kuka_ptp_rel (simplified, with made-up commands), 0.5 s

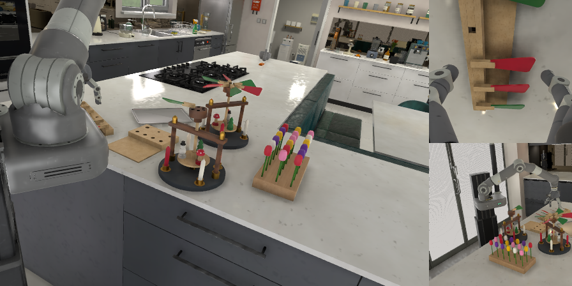R joints -59 56 26 73 -46 66 -112, 254 650 82, 3 0 -100, -100 -7 -3, 131, tips 0 -78 176, 30 125 157, 0 76 178, -30 124 157. Torso joints 880. Base. Camera -23 -698 569, 56 71 -43, 82 -56 14

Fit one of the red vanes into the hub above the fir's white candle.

PTP_REL {A1 -0.37, A2 2.84, A3 -0.57, A4 0.03, A5 -0.26, A6 -3.29, A7 1.95}
GRIP(131.2)
